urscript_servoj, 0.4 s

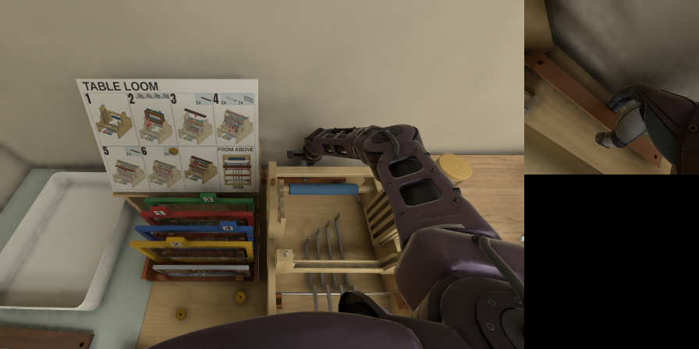R joints 70 29 -121 49 92 -36 39, 550 -240 806, -38 7 -92, 91 -16 -39, 47, tips 13 10 104, 20 69 105, 5 69 105, -8 34 56, -18 33 50. Torso joints 778. Base. Head -10 56. Camera 122 -15 1487, 55 -9 -83, -17 -99 0
servoj([1.2197, 0.5045, -2.1072, 0.8617, 1.6003, -0.6328, 0.6833])
rq_move(106)
set_thumb([0.013, 0.010, 0.104])
set_index([0.020, 0.069, 0.105])
set_middle([0.005, 0.069, 0.105])
set_ring([-0.008, 0.034, 0.056])
set_little([-0.018, 0.033, 0.050])
set_torso([0.778])
set_base([0.000, 0.000, 0.0000])
set_head([-0.1724, 0.9750])

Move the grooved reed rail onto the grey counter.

servoj([1.1768, 0.4764, -2.0813, 0.7896, 1.6256, -0.6259, 0.6321])
rq_move(105)
set_thumb([0.013, 0.009, 0.104])
set_little([-0.018, 0.033, 0.051])
set_base([0.000, 0.000, -0.0001])
